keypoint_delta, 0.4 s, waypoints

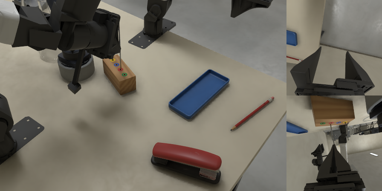R -67 433 606, 50 44 75, -83 0 56, 1. L 282 427 807, 2 100 2, 60 -3 80, 75. Camera 555, 0 70 72, 100 0 0

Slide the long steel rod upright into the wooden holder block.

R500500501496497504503497499 L500500500
